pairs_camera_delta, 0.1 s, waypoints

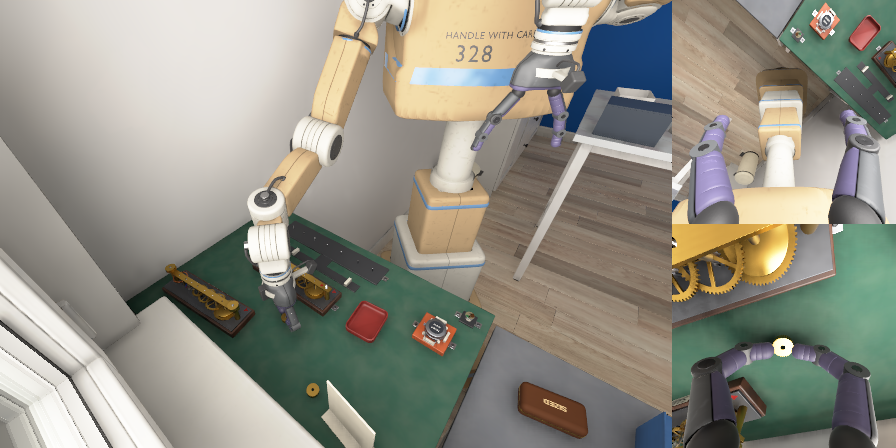R -112 214 703, 2 77 64, 54 53 -66, 18, tips 0 -19 129, 0 16 130. L 333 -151 570, 3 77 64, -100 5 -2, 126, tips 0 75 146, 0 -74 147. Base. Camera 1448, -2 -77 -64

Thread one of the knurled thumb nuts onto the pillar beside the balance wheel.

R: position x=-3 y=-20 z=-8 rotation rx=+0.1 ry=+0.2 rz=-0.3 grip=-15 thumb thumb_x=+0 thumb_y=+4 thumb_z=-1 index index_x=+0 index_y=-6 index_z=-3 | L: position x=+0 y=+0 z=+0 rotation rx=-0.1 ry=+0.0 rz=+0.0 | base forward=+0 left=+0 turn_left=+0.0
